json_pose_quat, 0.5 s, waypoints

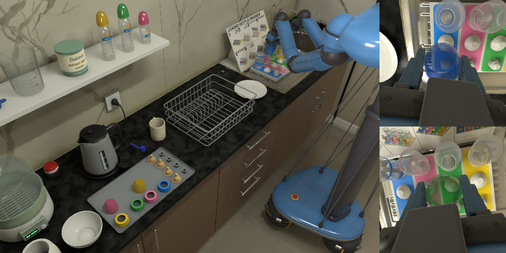R 717 -136 176, 46 15 -88, 30 -95 -1, 56. L 667 15 173, 20 3 -98, 12 -99 0, 56. Base. Camera -678 1344 1152, 65 -36 -66, -49 -87 -1
{"right": {"position": [0.717, -0.136, 0.176], "rotation": [0.041, -0.958, -0.145, -0.244], "gripper": 0.056}, "left": {"position": [0.667, 0.015, 0.173], "rotation": [0.009, -0.993, -0.061, -0.100], "gripper": 0.056}, "base": [0.000, 0.000, 0.000]}

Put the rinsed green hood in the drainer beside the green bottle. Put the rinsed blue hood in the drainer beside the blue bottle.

{"right": {"position": [0.718, -0.136, 0.158], "rotation": [0.039, -0.958, -0.145, -0.244], "gripper": 0.044}, "left": {"position": [0.668, 0.015, 0.155], "rotation": [0.007, -0.993, -0.061, -0.100], "gripper": 0.044}, "base": [0.000, -0.003, -0.003]}
